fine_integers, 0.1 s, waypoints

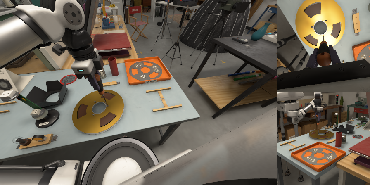R 559 30 189, 1 0 -100, 95 -30 0, 31. Base. Camera 243 -28 454, 61 -23 -76, -36 -93 0
55866,3035,18910,25369,18518,107,3139,0,0,0

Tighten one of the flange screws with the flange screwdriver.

55866,3035,17910,27067,15874,113,2183,50,-42,-3
